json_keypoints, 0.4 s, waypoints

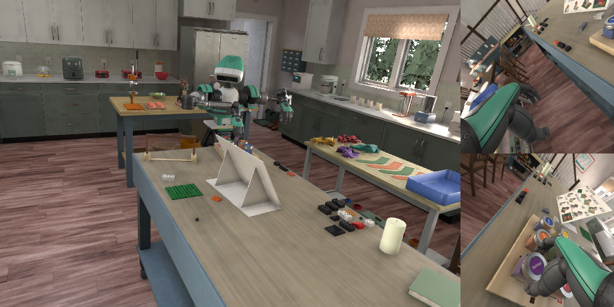R 449 -93 97, 0 0 -100, 99 -16 0, 69, tips 15 6 124, 24 89 125, 6 90 125, -9 40 64, -21 39 59. L 440 276 193, -1 0 -100, -100 0 1, 61, tips 15 -9 124, 24 -84 125, 6 -85 125, -10 -40 66, -22 -39 59. Base. Camera 2387 -1125 770, -84 42 -34, 42 90 8
{"right": {"points": [448.8, -92.2, 216.7, 405.0, -85.5, 96.6, 492.7, -99.9, 96.7], "thumb": [14.8, 5.7, 124.3], "index": [23.8, 89.0, 125.3], "middle": [6.0, 90.1, 125.2], "ring": [-9.5, 40.0, 63.9], "little": [-21.5, 39.1, 58.5]}, "left": {"points": [440.4, 275.9, 312.7, 399.2, 276.0, 193.0, 479.8, 276.0, 192.4], "thumb": [14.8, -8.8, 124.0], "index": [23.8, -84.3, 125.5], "middle": [5.8, -84.6, 124.9], "ring": [-9.8, -40.1, 65.8], "little": [-21.6, -39.3, 59.4]}, "base": [0.0, 0.0, 0.000]}

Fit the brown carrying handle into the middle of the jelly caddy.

{"right": {"points": [454.1, -127.9, 266.7, 421.4, -122.9, 146.6, 487.1, -133.7, 146.7], "thumb": [15.3, 19.9, 123.4], "index": [23.4, 75.4, 124.9], "middle": [6.0, 75.5, 124.7], "ring": [-9.5, 40.2, 65.9], "little": [-21.2, 39.3, 59.0]}, "left": {"points": [440.1, 275.1, 312.1, 398.6, 275.6, 192.4, 480.1, 275.3, 191.8], "thumb": [14.8, -8.4, 123.9], "index": [23.8, -83.9, 125.5], "middle": [5.8, -84.7, 124.8], "ring": [-9.8, -40.2, 65.3], "little": [-21.2, -39.7, 58.2]}, "base": [0.1, -0.3, 0.001]}
